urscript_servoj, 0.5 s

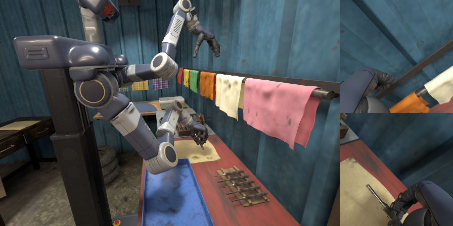R joints -1 36 -64 91 -6 -89 56, 470 53 880, 9 -10 -99, 99 11 8, 2, tips 15 38 123, 24 53 124, 6 58 125, -10 43 56, -22 41 51. L joints -41 102 34 76 -65 -115 -24, 521 116 1324, 0 0 -100, -100 0 0, 96, tips 15 12 123, 21 -106 124, 4 -106 125, -13 -107 122, -28 -104 102. Torso joints 611. Base. Camera 244 -713 1290, 9 95 -29, 99 -11 -5
servoj([-0.0146, 0.6317, -1.1221, 1.5810, -0.0985, -1.5544, 0.9852]) # right
rq_move(249) # right
set_thumb([0.015, 0.038, 0.123]) # right
set_index([0.024, 0.053, 0.124]) # right
set_middle([0.006, 0.058, 0.125]) # right
set_ring([-0.010, 0.043, 0.056]) # right
set_little([-0.022, 0.041, 0.051]) # right
servoj([-0.7149, 1.7887, 0.5859, 1.3229, -1.1263, -2.0155, -0.4144]) # left
rq_move(0) # left
set_thumb([0.015, 0.012, 0.123]) # left
set_index([0.021, -0.106, 0.124]) # left
set_middle([0.004, -0.106, 0.125]) # left
set_ring([-0.013, -0.107, 0.122]) # left
set_little([-0.028, -0.104, 0.102]) # left
set_torso([0.611])
set_base([0.000, 0.000, 0.0000])

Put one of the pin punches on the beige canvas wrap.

servoj([-0.1321, 0.6352, -1.1079, 1.4311, -0.1411, -1.5525, 1.1889]) # right
rq_move(255) # right
set_thumb([0.015, 0.055, 0.117]) # right
set_index([0.023, 0.047, 0.122]) # right
set_middle([0.006, 0.048, 0.120]) # right
set_ring([-0.010, 0.043, 0.055]) # right
set_little([-0.021, 0.041, 0.051]) # right
servoj([-0.7154, 1.7874, 0.5863, 1.3246, -1.1259, -2.0154, -0.4147]) # left
set_base([0.000, 0.000, -0.0001])
